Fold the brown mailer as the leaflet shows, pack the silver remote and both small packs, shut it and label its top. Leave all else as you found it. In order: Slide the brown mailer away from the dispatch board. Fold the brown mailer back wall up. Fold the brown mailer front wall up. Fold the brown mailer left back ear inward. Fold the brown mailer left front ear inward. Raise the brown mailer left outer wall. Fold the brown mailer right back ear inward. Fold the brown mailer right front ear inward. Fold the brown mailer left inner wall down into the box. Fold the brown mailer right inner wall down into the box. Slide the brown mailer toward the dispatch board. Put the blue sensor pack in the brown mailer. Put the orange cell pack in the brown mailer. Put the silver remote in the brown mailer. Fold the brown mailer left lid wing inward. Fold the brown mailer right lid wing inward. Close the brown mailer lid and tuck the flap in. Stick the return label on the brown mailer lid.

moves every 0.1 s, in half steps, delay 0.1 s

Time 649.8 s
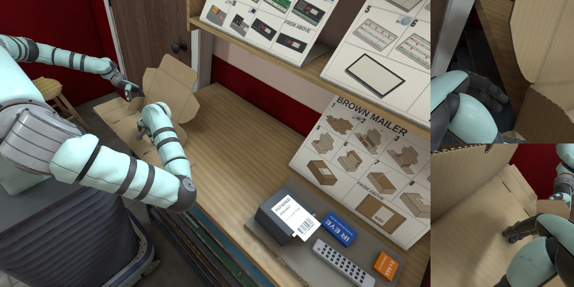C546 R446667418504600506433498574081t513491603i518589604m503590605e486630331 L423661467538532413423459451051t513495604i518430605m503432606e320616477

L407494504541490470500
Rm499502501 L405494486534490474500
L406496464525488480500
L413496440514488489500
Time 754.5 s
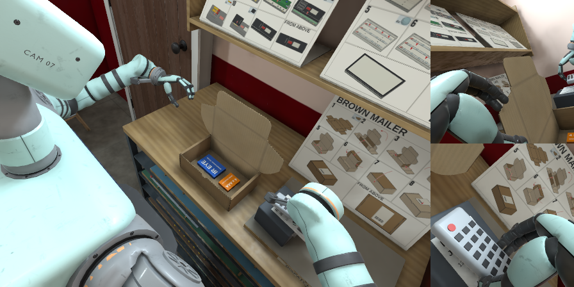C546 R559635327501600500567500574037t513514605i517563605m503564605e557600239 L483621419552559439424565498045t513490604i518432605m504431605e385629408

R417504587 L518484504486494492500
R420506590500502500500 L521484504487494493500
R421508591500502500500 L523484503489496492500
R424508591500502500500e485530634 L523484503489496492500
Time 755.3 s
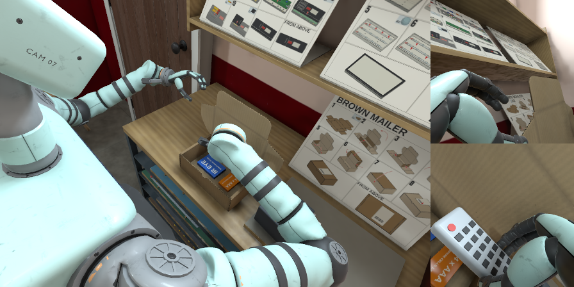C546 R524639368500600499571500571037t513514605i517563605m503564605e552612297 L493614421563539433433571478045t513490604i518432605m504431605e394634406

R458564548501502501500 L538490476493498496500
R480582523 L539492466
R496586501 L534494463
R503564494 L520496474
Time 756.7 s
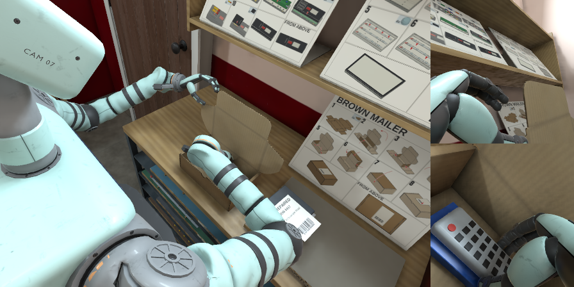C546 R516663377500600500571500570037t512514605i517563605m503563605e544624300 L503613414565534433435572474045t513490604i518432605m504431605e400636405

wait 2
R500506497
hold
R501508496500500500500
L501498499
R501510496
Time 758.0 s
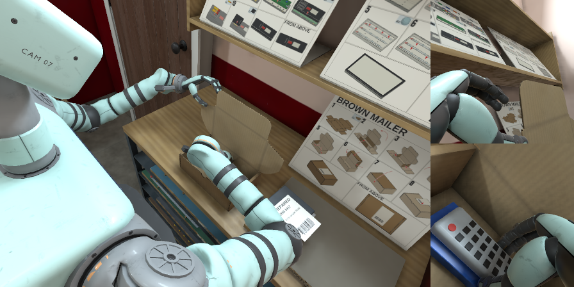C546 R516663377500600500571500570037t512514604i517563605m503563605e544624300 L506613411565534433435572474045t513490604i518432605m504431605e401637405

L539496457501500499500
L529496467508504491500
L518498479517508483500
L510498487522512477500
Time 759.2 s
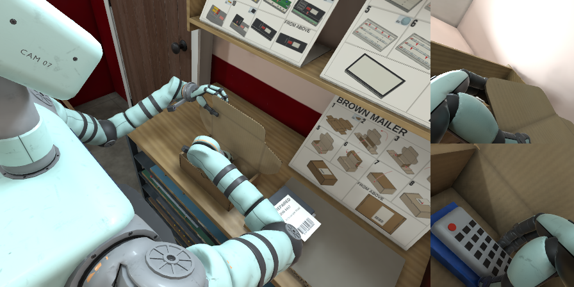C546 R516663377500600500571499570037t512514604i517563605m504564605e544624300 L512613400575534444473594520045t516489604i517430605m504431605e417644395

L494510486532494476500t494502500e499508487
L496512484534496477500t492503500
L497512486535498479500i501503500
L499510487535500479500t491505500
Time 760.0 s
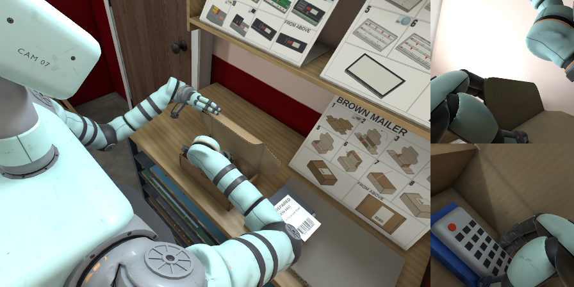C546 R516663377500600500572499570037t512514604i517563605m504564605e544624300 L509616396587530460503577564041t515485604i516432605m504431605e418645392

L500510494535512479500t490511500
L499510496535512479500t491510499i503500501
L500508497535512479500t493510499
L499508499534512477500
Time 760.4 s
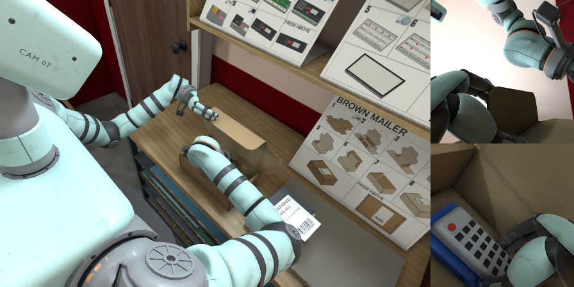C546 R516663377500600500571499570037t513514604i517563605m504564605e543624300 L508618395588525461520557580046t510490605i517432606m504431605e420644394

L497508500534510477500t495507499
L496508499532510479500t501499499i500503499m500502499
L497506500530510481500t503489499i500507499m500504499
L500502500520506489500t504482498i499511498m500506499
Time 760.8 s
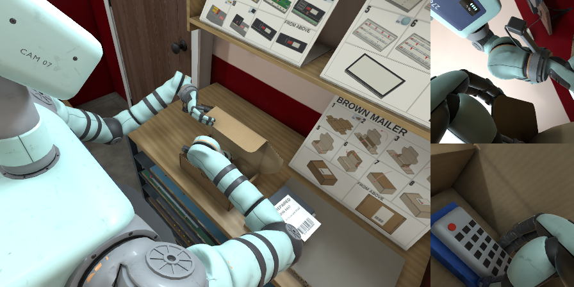C546 R516663377500600500571499570037t513514604i517563605m504564605e543624300 L507620394589519459534532589047t510492604i518432606m504432605e422641396

L500500500i500510499m500504500
Lt501505501i500497500m500497501
Lt500511501i501494500
Li501493500
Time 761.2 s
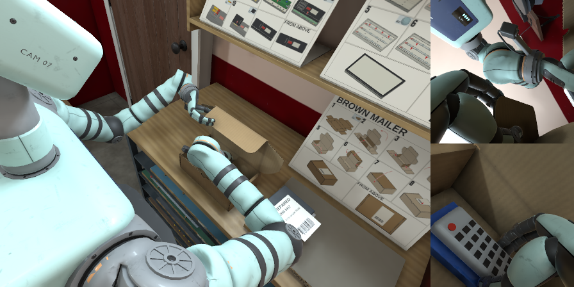C546 R516663377500600500571499570037t513514604i517563605m504564605e543624300 L507620394589519459536525590039t513485605i517432605m504434605e422640397

Li501496500m500498500
Li501499500
hold
L501498499497498503500t500504500i501499500m500498500
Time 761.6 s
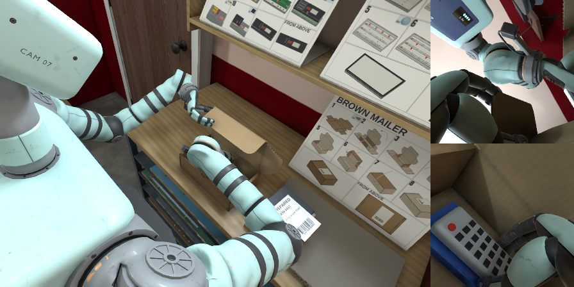C546 R516663377500600500571499570037t513514604i517563605m504564605e544624300 L507620394589519459536525590046t513489604i517429605m504432605e422640397

L504496501482494513500
L506492506465488524500t500505500m500498500
L506490506456486530500t500505500
L506488506455484531500
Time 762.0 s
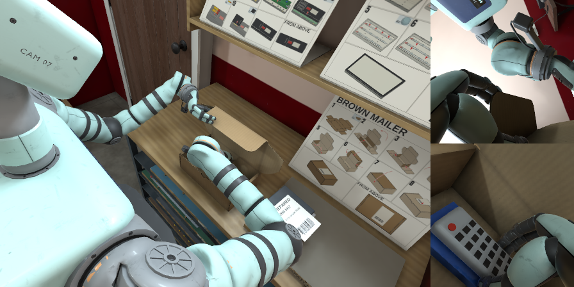C546 R516663377500600500571499570037t513514604i517563605m504564605e544624300 L508619395589523460527545585050t513492604i518427605m504430605e421641396

L509488506454484530500t500501500i501502500
L507488507455484529500t500499500
L500488511459486527500t500498500i501503501
L492486517463488523500i500504501
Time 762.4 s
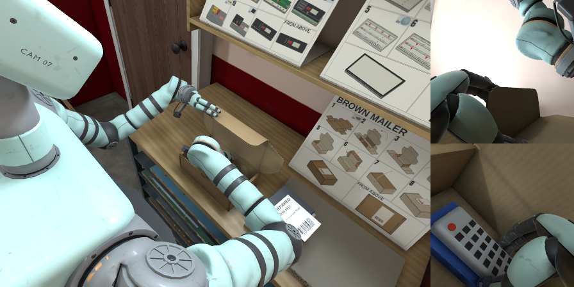C546 R516663377500600500571500570037t513514604i517563605m504564605e544624300 L509617398587530461502577563052t512493604i519427605m504430605e417645393

L471484536477492514500
L452480551492498506500i499504500
Rt503520495m500495499 L451482555494498506500
L459486553489496509500i499500499
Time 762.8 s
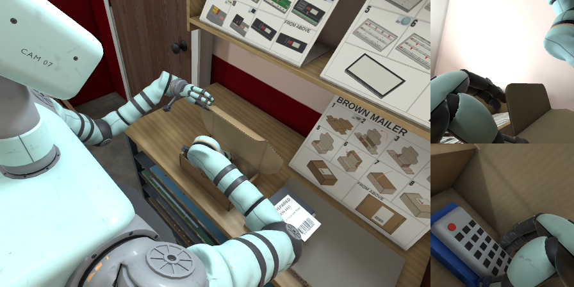C546 R516663377500600500571499570037t513514604i517563605m504564605e544624300 L500614408586533461493584554049t513492604i518431606m504430605e410643397

L479496538476494521500
L499504524465492533500i500498500
L507508518462490536500
L507508518461488537500
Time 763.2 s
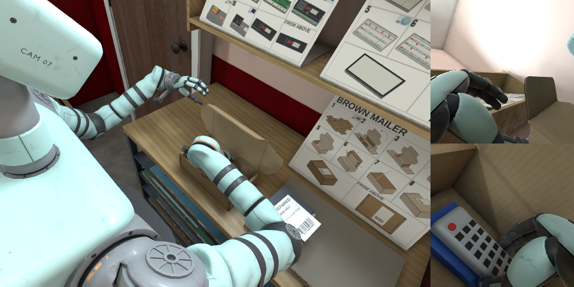C546 R516663377500600500571499570037t513514604i517563605m503564605e544624300 L498615414581541457472590532050t513492604i518429605m504430605e405641400

L509510520462488538500
L509512520462488538500
L510510521461488537500
L509510520461488537500
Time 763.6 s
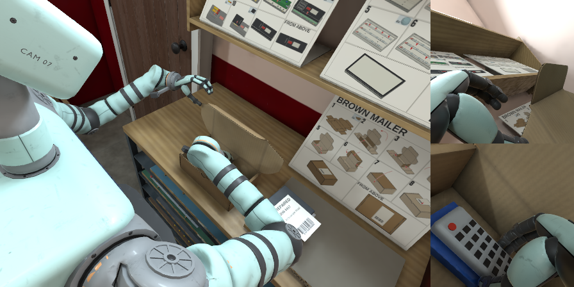C546 R516663377500600501571499570037t513514604i517563605m503564605e544624300 L499618419571549450444583501049t513492604i518429606m504430605e399637404

L509510520461488537500
L509510520462488536500
L509512523463488537500
L509512523462488538500
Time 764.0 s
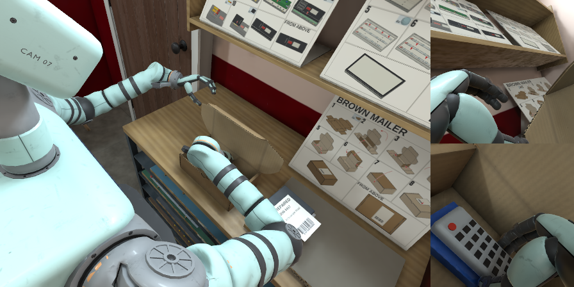C546 R516663377500600500571499570037t513514604i517563605m503564605e544624300 L501620423563551441427564477050t513492604i518429606m504430605e396632408

L507510521461488537500
L509510520461490537500
L509512520462490538500
L510514518463488537500
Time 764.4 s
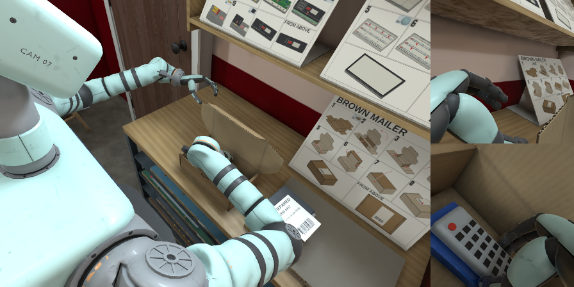C546 R516663377501600500571499570037t513514604i517563605m503564605e544624300 L502623427553548430415530456050t513492604i518429606m504430605e395622415

R501510496 L513518510469490531500
L517526494475492526500
L524534473486496514500
L522538457
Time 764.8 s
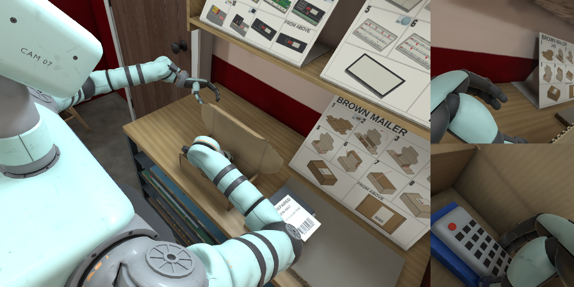C546 R516663377501600500571499570037t513514604i517563605m503564605e544624299 L506630427548542423415500447050t513492604i518429606m504430605e398616419

L503526452504500499500
L481508453507500493500e462506493
R500510497 L471500455508500491500e456504493
L474498452508500491500
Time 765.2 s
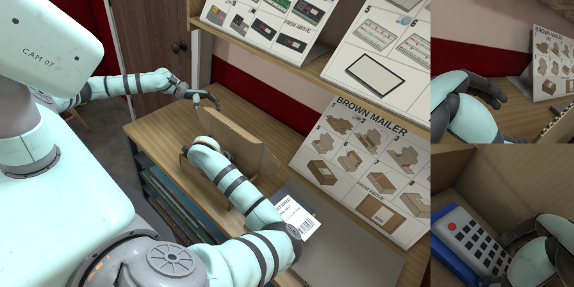C546 R516663377500600500571499570037t513514604i517563605m503564605e544624300 L504634417550544425416505447048t512490604i518429606m504430605e392618417

L486498449507500493500t501502500
R501510496 L495500448506500494500
L512500448500500497500t503504501
L524500453494502503500t503505501
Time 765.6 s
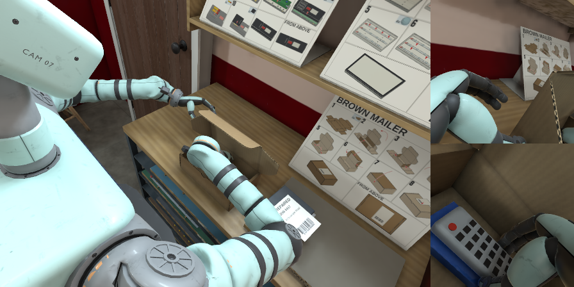C546 R516663377501600500571499570037t513514604i517563605m503564605e544624300 L503634407552544427416511446047t511489604i518429606m504430605e388619416

L517498472t503505501
L507498490t503503500
L503496497
hold
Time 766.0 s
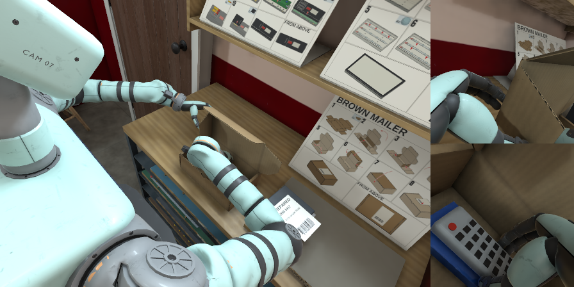C546 R516663377500600500571499570037t513514604i517563605m503564605e544624300 L505634403551544426416509447052t513494605i518429606m504430605e390618417

hold
L511498494500498503500t501499500i500502500m500503500
L520496491497498506500t500493500i500508500m500509500
L523496491496500504500t500489500i500511500m500512500
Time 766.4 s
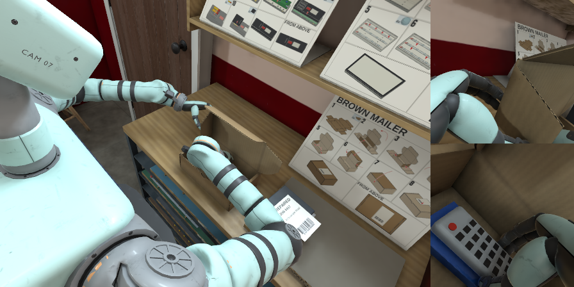C546 R516663377501600500571499570037t513514604i517563605m503564605e544624300 L506634403551544426416507447051t513494605i518430606m504431605e391617417

L523496491496500504500t500488500i500512500m500512500
L523496491496500504500t500501500i500510500m500508500
L523496491496500504500t500496499i500502499m500499499
L521496490t501495499
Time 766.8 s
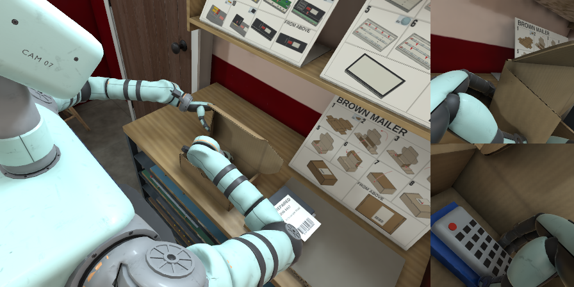C546 R516663377501600500571499570037t513514604i517563605m503564605e544624300 L511633401549543424415502447035t512490605i518443606m504443605e397616419

L520496491497498503500t501490499i500503499m500501499
L514496494
L506496497500500503500
Lt502494500i500504500m500503500
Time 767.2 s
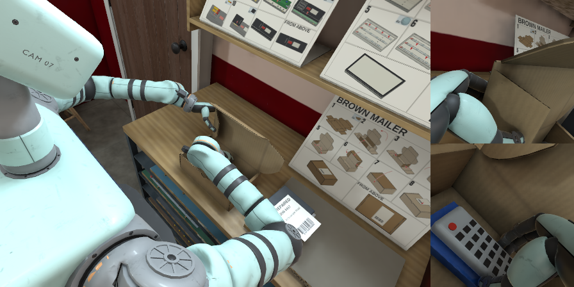C546 R516663377501600500571499570037t513514604i517563605m503564605e544624300 L514633400549542423416500446027t512483604i518444605m504443604e400615419

L500498497500500500500t502493499i500505499m500503500
Lt502492499i500506499m500504500
Lt501494499
Lm500503500
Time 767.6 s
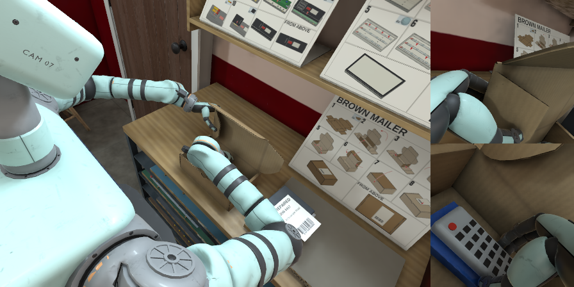C546 R516663377500600500571499570037t513514604i517563605m503564605e544624300 L514633400548542423416500446020t512480604i518447605m504447605e400615420

Lt501495499i500505499
Lt501494499m500502500
Lt501492499i499506499m500502500
R501514496 Lt501491498i499506498m500503499
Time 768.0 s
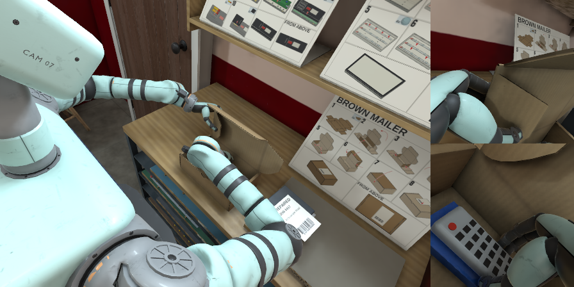C546 R516663377500600500571499570037t513514604i517563605m503564605e544624300 L514633400548542423416500446016t512478604i518448605m504449605e400615420

R501516496 L501496499
R501518496t501519497m500493499 Lt500492499i500508498m500505499
Lt500493499
Lt501493499i500508498m500504499
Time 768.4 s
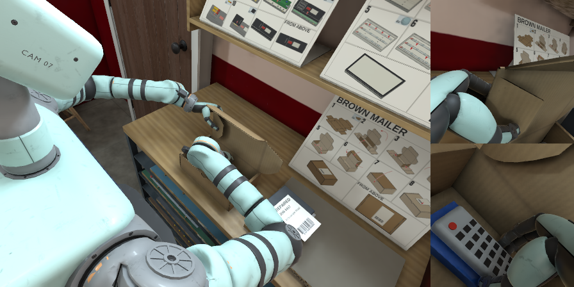C546 R516663377501600501571499570037t513514604i517563605m503563605e544624300 L514633400548543423416500446008t512473603i518452604m504452604e400615420

Li500505498m500502499
Lt500495499i500505499m500503500
Lt500498500i500503500m500502500
Rt501518497i500489498m500495499 Lt499500500i500502500m500501500
Rt500508499i500495499m500497499 Lt500499500i500501500
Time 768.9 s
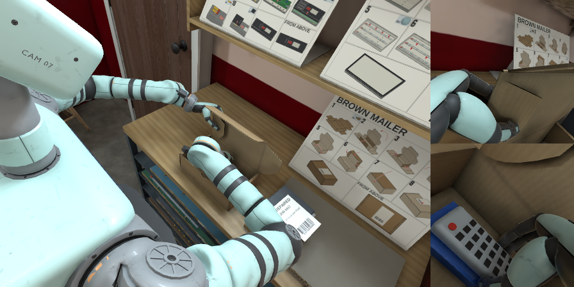C546 R516663377500600501571499570037t513514604i517563605m503563605e544624300 L514633400548542423416500446006t512472604i518453605m504453605e400615420

R500514494t500499500i500501500m500501500 L497496500t500500499i500500499m500499499
R500512494 L496496501i500499499m500498499
R501510496t500498500i500502500m500502500 L497498503t500501499i500498499
R501508496t500497500i500503500m500502500 L497498503t500501500i500498500m500498500
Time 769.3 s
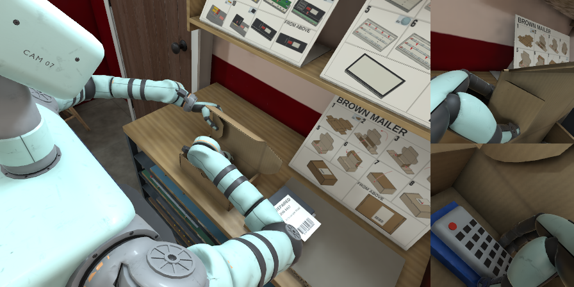C546 R516664377500600501571500570039t513512604i517564605m503565605e544624300 L514633400548542423416500446010t512474604i518451605m504451604e399615420

R501506496t500496500i500505500m500504500 L496496504t500503500i500497500m500496500
R501496496t500494501i500508501m500505500 L485496513t500510500i500488500m500488500
R501484496i500509501 L469496528t501517500i500480499m500482500
R500472497t500499501 L458496537t501521500i499479500m500483501
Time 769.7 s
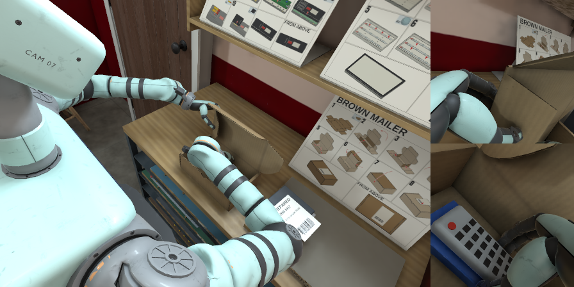C546 R517662377500600500571500570051t513507604i517571605m503569605e544624300 L510633404548542424416500446031t512484604i518440605m503441604e396615419

R499466496t500501500i500501500 L452496537501502499500t501514500i499489500
R496458493i500498500 L438496515510514504500t500503500
R496446487 L422498485526528511500t500496500i500502500
R498442479501500504500 L418498467533538513500m500499500
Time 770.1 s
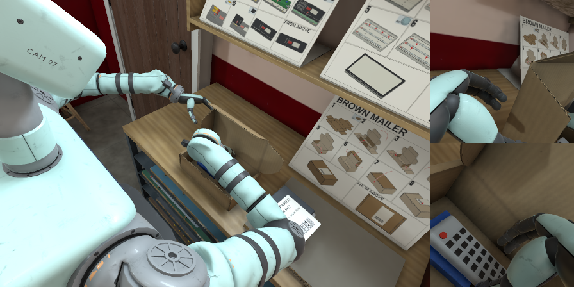C546 R516653376500600500571500570050t513508604i517571605m503570605e545621301 L496633408539551423411501455053t513495604i517429605m503430605e386612418

R505446469504500507500 L422500462534540514500
R522456452514496517500 L443500464534540511500
R542464429526494534500 L469500466534540508500
R555470416533492541500 L487500468534538505500
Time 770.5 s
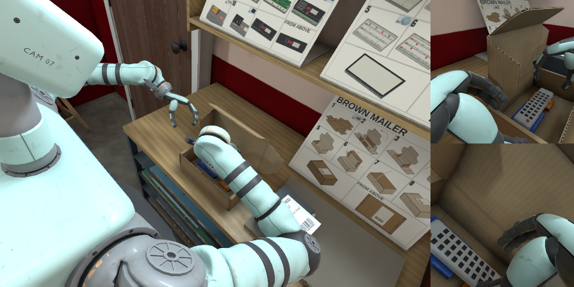C546 R520643366485598511570502572050t513508604i517571605m503570605e552620285 L482634401513572432401502484050t513492604i518430605m503429605e381605420

R560474413534492542500 L493500468535538504500
R559476423534492539500 L496502468533538501500
R556478437530492535500 L503506466533538496500
R553482452527494530500 L513510465532540490500
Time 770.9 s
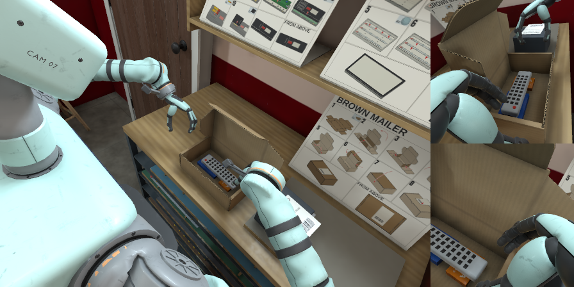C546 R531638352459586530564504576050t513508604i517571605m503570605e554620256 L481635395497586449400502509050t513492604i518430605m503429605e385603421

R552484464523494525500 L521512462531542486500
R552486470521496524500 L528516457531542486500
R554486471521496524500 L532518456531542483500
R554488474520496523500 L532518456531542483500
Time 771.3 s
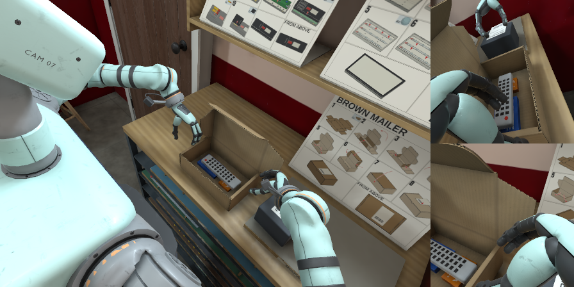C546 R542635345442571541560503580050t513508604i517571605m503570605e551615236 L487639388494596473409506541050t513492604i518430605m503429605e396607422

R551488480520496523500 L529518456531542483500
R557486500519496521500 L528524460525534486500
R565484525516498518500 L527534464517524489500
R570482555513498515500 L524542470510514493500
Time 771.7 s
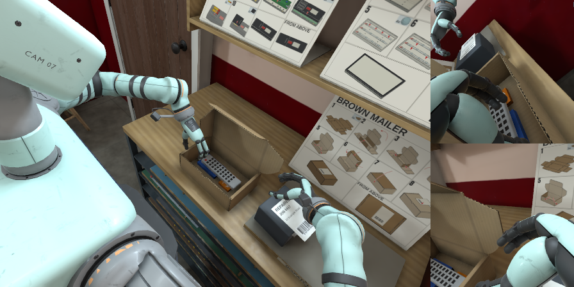C546 R554631343430554547557502582050t513508604i517571605m503570605e548617233 L494645379501600495425504566050t513492604i518430605m503429605e408612421

R571482579510498513500 L520548477
R553490583509500508500 L514554483
R525506575506500506500 L508558486
R492520557 L504554490
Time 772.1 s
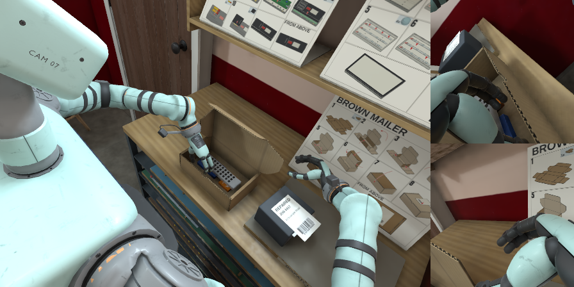C546 R568629359425543550555501583050t513508604i517571605m503570605e553621252 L499657375502600497428504569050t513492604i518430605m503429605e414620417

R468532538500502500500 L499550496
R470526521 L496540499
R486510509 L497524497
L497516500
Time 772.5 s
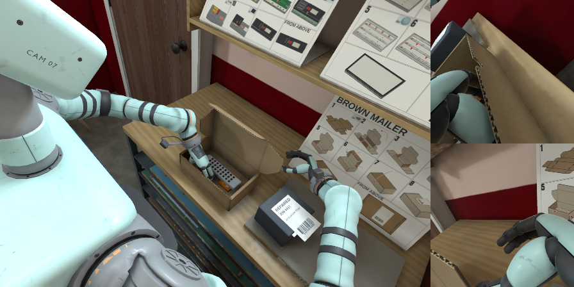C546 R563635367424542550556501583050t513508604i517571605m503570605e551626260 L499667374503600498428503569051t512493604i518430605m503429605e413626413

R499500501
Lt501498501
hold
hold
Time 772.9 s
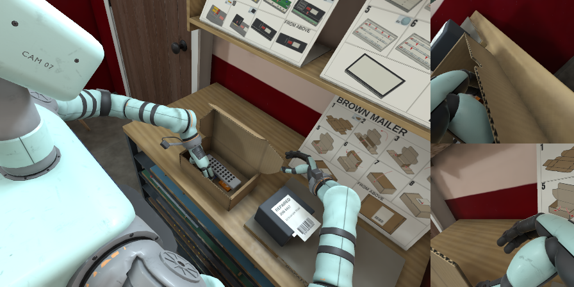C546 R563635367424542550556501583050t513508604i517571605m503570605e551626260 L499667374502600499428502569051t513493604i518430605m503429605e414626413

Lt500497501
hold
R497496503 Lt500497501
hold
Lt500497501
R499498501
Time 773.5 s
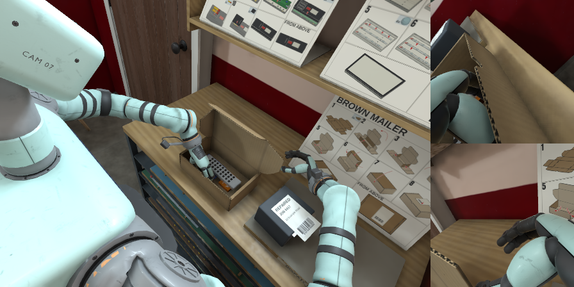C546 R563635367425542550556501583050t513508604i517571605m503570605e551626260 L499667374501600499428502569050t513493605i518430605m503429605e414625413

hold
R494496497 Lt500497501
R477492486501500499500
R462488479503498497500
R456490479504498496500 Lt500496500
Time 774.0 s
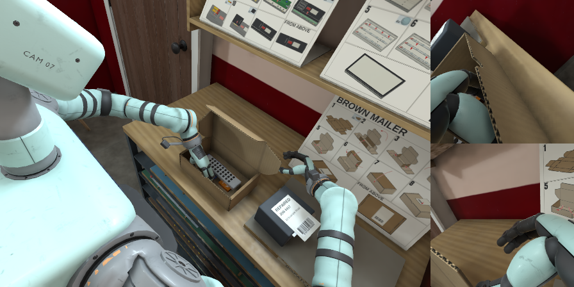C546 R559634364425542551556499583049t512509604i517571605m503570605e550626256 L499667374501600499428502569051t513493605i518430605m503429605e414625413

R452494483504498496500
R450496490504500496500 L496516501
R449498503504500496500t502496500
R451498519500500500500t503496501 Lt499495500
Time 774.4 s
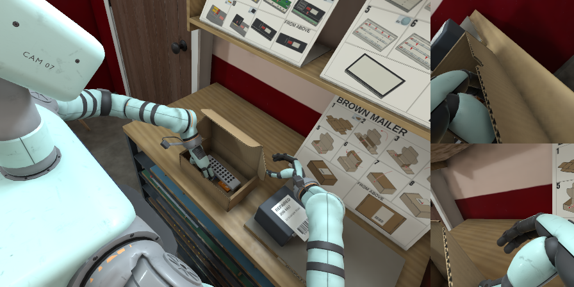C546 R550634362426543552555495583047t511511604i517571605m503570605e548627251 L499667374501600499428501569051t513493605i518430605m503429605e414625413

R459498524496500504500t503496501
R477496517t504496501
hold
Rt503499500 Lt499495500
